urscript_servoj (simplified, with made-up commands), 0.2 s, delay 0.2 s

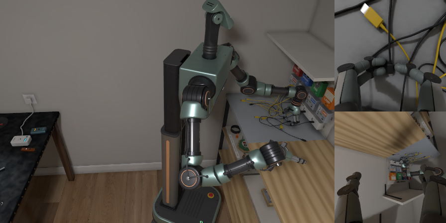R joints 11 41 122 86 -80 -127, 476 -177 286, 30 76 -58, -93 36 0, 126, tips 0 -75 146, 12 74 147, -12 74 147. L joints 26 26 63 26 -94 -57, 523 445 -1, -4 -5 -100, -70 72 0, 17, tips 0 17 129, 12 -17 131, -12 -16 130. Torso joints 799. Base. Camera 324 -1097 1096, -32 73 -60, 91 40 0
right: servoj([0.1850, 0.7104, 2.1244, 1.4944, -1.3976, -2.2138])
right: rq_move(0)
right: set_thumb([0.000, -0.075, 0.146])
right: set_index([0.012, 0.074, 0.147])
right: set_middle([-0.012, 0.074, 0.147])
left: servoj([0.4591, 0.4594, 1.0916, 0.4464, -1.6432, -1.0029])
left: rq_move(221)
left: set_thumb([0.000, 0.017, 0.129])
left: set_index([0.012, -0.017, 0.131])
left: set_middle([-0.012, -0.016, 0.130])
set_torso([0.799])
set_base([0.000, 0.000, 0.0000])

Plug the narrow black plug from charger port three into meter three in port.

right: servoj([0.1875, 0.7073, 2.1222, 1.4927, -1.4010, -2.2140])
left: servoj([0.4562, 0.4600, 1.0972, 0.4466, -1.6479, -1.0013])
left: rq_move(226)
left: set_thumb([0.000, 0.015, 0.130])
left: set_index([0.012, -0.013, 0.131])
left: set_middle([-0.012, -0.014, 0.132])
set_base([0.000, 0.000, -0.0002])
